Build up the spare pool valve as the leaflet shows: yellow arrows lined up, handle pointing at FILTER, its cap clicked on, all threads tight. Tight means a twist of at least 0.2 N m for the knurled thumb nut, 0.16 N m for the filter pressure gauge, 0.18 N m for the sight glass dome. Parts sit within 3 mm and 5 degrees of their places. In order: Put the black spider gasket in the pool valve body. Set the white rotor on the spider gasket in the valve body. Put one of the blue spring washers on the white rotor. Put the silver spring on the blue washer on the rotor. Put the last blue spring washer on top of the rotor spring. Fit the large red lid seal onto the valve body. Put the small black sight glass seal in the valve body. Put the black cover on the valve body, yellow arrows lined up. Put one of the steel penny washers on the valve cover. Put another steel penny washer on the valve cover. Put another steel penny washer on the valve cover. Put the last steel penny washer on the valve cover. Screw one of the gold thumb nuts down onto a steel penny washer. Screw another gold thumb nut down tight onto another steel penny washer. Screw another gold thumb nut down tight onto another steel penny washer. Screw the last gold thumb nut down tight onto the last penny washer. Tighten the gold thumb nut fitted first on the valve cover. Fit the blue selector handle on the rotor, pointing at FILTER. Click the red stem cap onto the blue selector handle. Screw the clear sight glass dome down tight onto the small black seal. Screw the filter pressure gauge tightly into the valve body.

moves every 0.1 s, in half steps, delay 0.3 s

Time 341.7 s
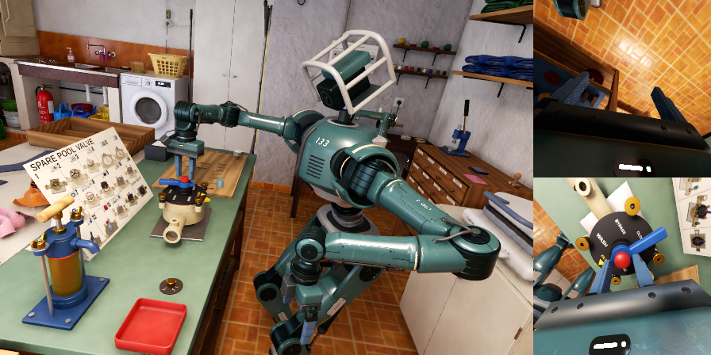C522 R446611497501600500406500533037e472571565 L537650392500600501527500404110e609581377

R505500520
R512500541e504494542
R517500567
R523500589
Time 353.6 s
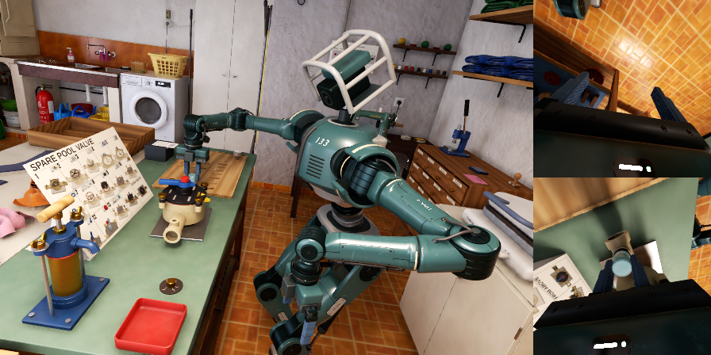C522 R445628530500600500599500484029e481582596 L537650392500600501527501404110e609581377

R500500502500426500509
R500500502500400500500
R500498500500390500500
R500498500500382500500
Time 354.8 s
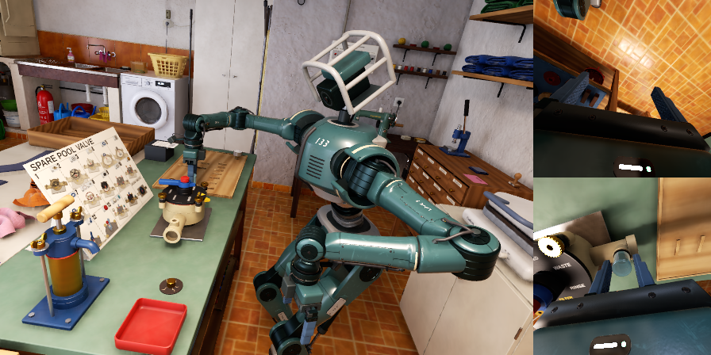C522 R445628530500600500491500600038e481581596 L537650392500600500527500404110e609581377

R500500500500382500500
R500500500500382500500
R500500500500382500500
R500500500500382500500e500494500
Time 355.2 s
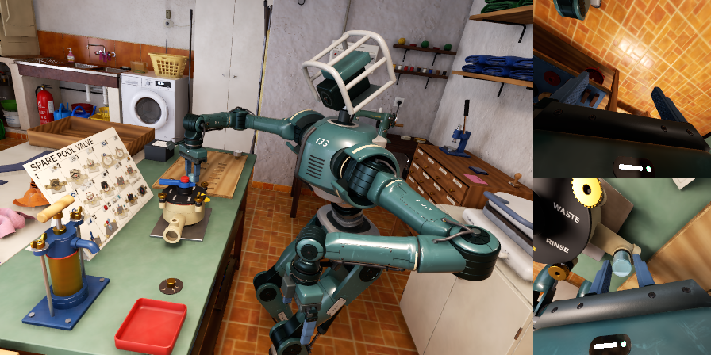C522 R445628530500600500419500559038e481581596 L537650392500600500527500404110e609581377

R500500500498382500500
R500500500498382500500
R500502500500382500500
R500500500500382500500
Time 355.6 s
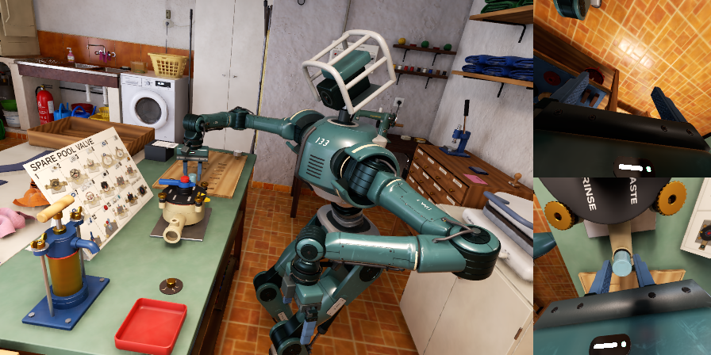C522 R445628530500600500403500477038e481581596 L537650392500600501527501404110e609581377

R500500500500382500500
R500500500500382500500
R500500500500384500500
R500500500500382500500e500490502
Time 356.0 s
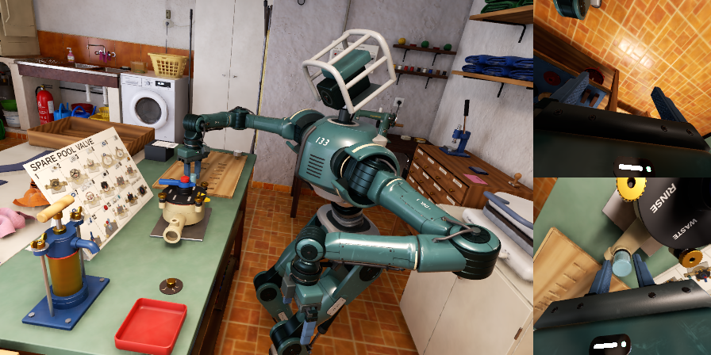C522 R445628530500600500453500411038e481581596 L537650392500600501527501404110e609581377

R500500500500384500500
R500498500500396500500
R500500500500420500480
R500502500500486500500
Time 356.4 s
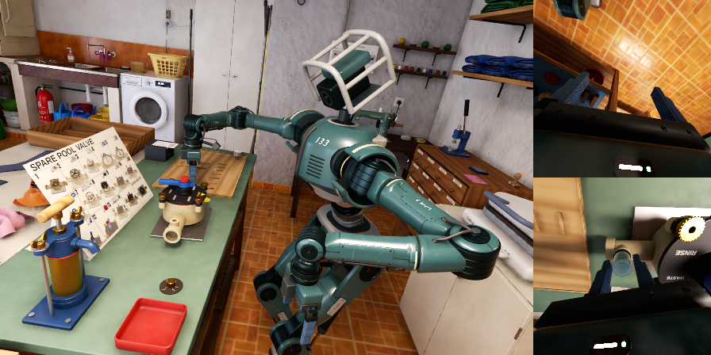C522 R445628530500600500536500407038e481580596 L537650392500600500527500404110e609581377

R500500500500552500500
R500500500500594500500
R500500500500612500500
R500500500500616500500
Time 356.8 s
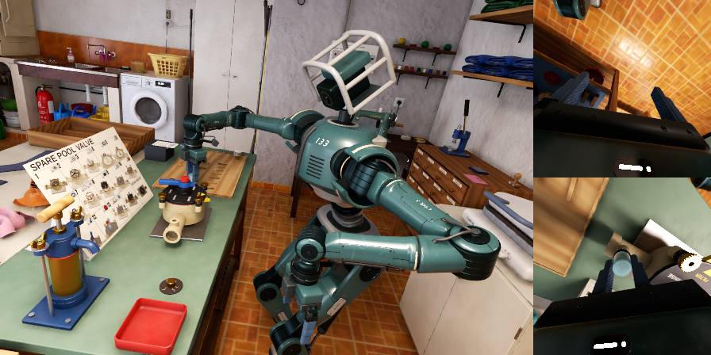C522 R445628530500600500565500424030e481580596 L537650392500600500527500404110e609581377

R500500500500618500500
R500500500500620500500
R500500500500618500500e500498500
R500500500500618500500
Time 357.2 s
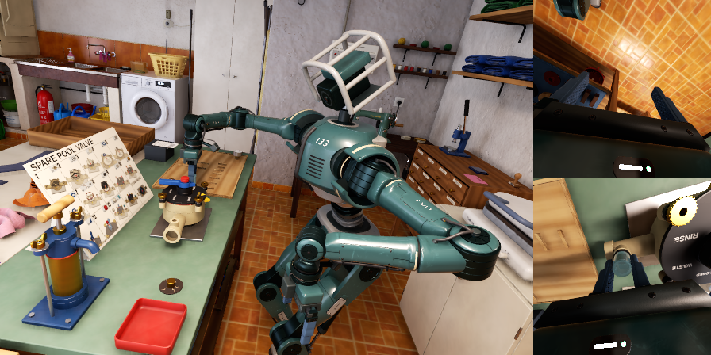C522 R445628530500600500491500400029e481580596 L537650392500600501527500404110e609581377

R500500500500618500500
R500500500500618500500
R500500502500618500500
R500500502500618500500e500498500
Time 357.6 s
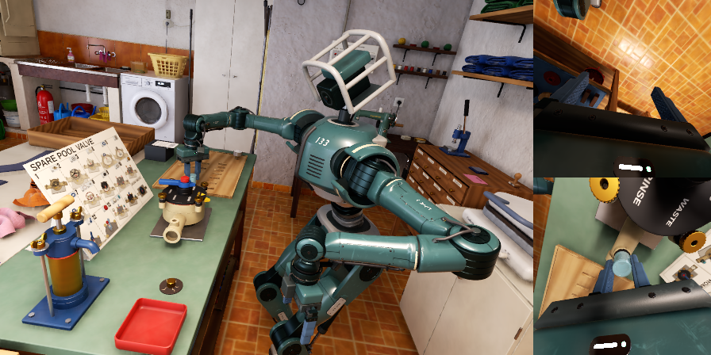C522 R445628530500600500419500442029e481581596 L537650392500600501527501404110e609581377

R500500502500618500500
R500500500500618498500
R500500500500618498500
R500500500500620500500
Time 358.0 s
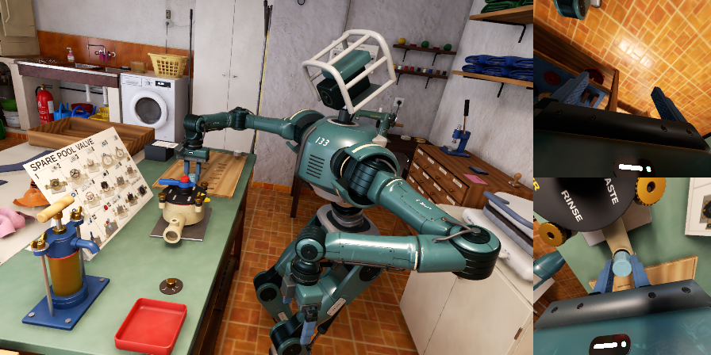C522 R445628530500600500403500523029e481581596 L537650392500600501527501404110e609581377

R500500500500618500500e500494502
R500500500500618498500
R500500500500618498500
R500500500500618500500
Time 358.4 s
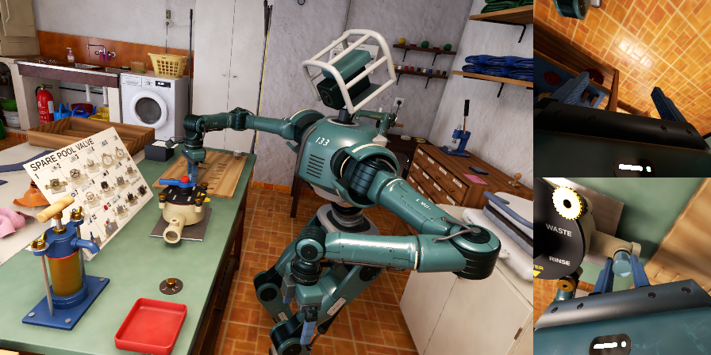C522 R445629530500600500454500589029e481582596 L537650392500600501527500404110e609581377

R500500500500618500500
R500498500500618500500
R500498500500618500500
R500498500500618500500
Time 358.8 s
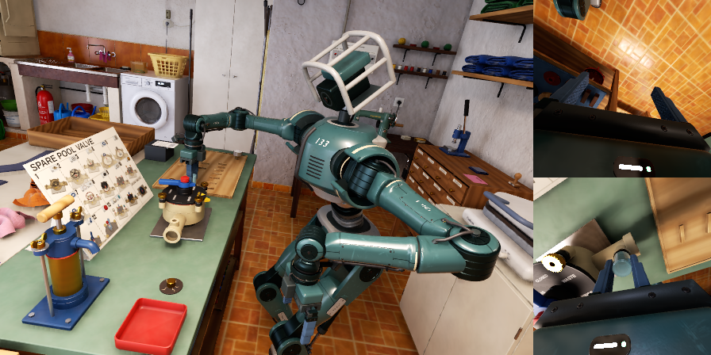C522 R445629530500600500537500593029e481581596 L537650392500600500527500404110e609582377

R500498500500616500500
R500498500500604500500e500496500
R500498500500586500500
R500498500500552500500
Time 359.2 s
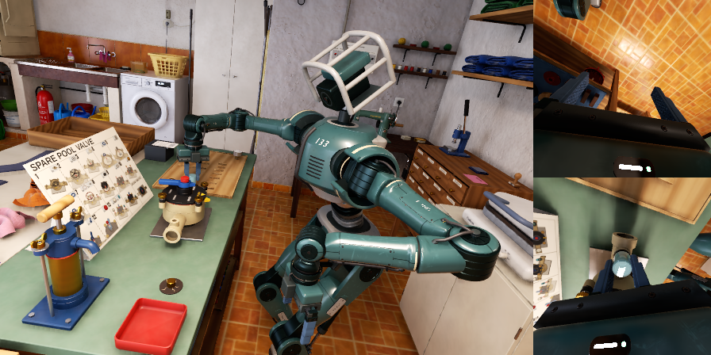C522 R445629530500600500594500533029e481582596 L537650392500600501527500404110e609582377

hold
hold
hold
hold
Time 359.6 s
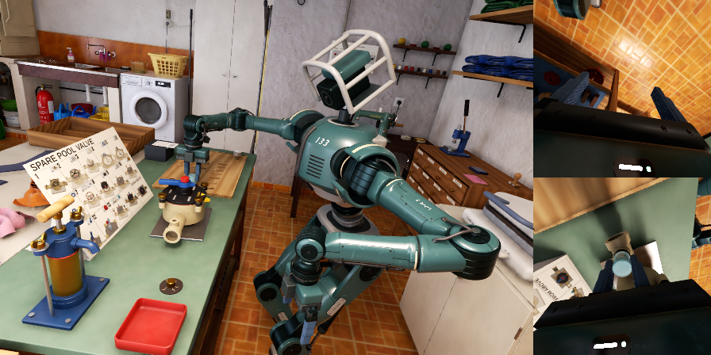C522 R445629530500600500599500483029e481582596 L537650392500600501527501404110e609581377

hold
hold
R500496500
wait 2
R500496500500466500510
R500496500500428500509
R500496500500400500500
R500502502500388500500
R500502500500382500500
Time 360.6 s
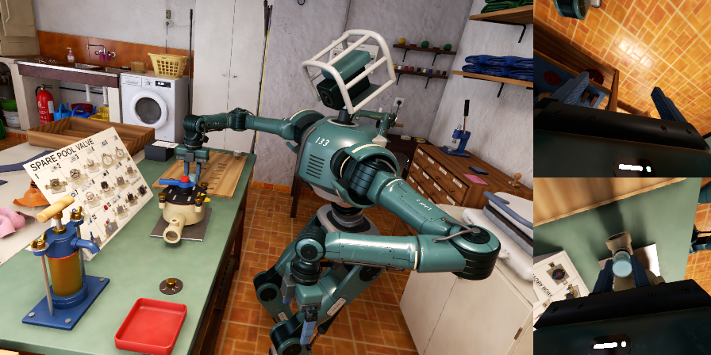C522 R445628530500600500600500499034e481582596 L537650392500600501527500404110e609581377

R500502500500382500500
R500500500500382500500
R500500500500382500500e500490502
R500500500500382500500
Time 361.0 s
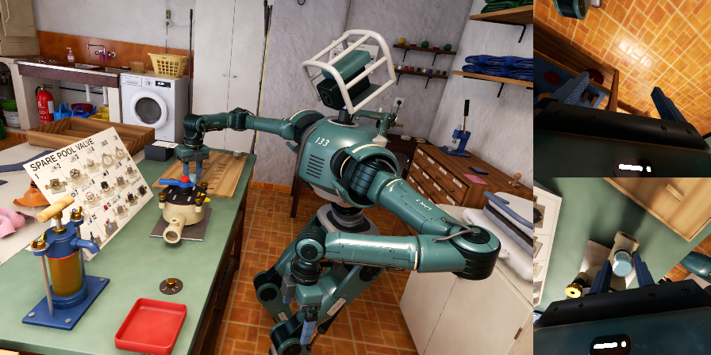C522 R445628531500600500570500572038e481582596 L537650392500600501527500404110e609581377

R500500500500382500500
R500500500500384500500
R500500500500382500500
R500500500500382500500
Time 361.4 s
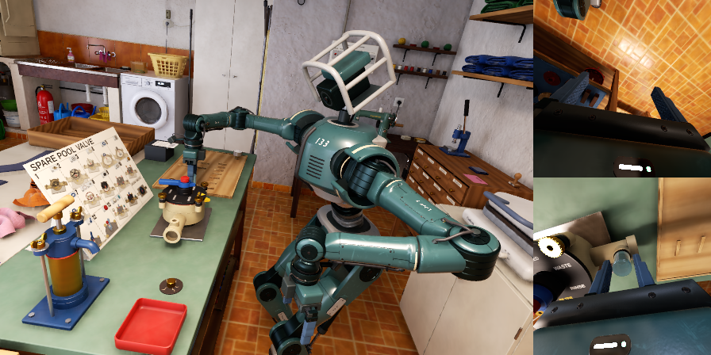C522 R445628530500600500492500600038e481581596 L537650392500600500527500404110e609581377

R500500500500382500500
R500500500500382500500
R500500500500382500500
R500500500500382500500
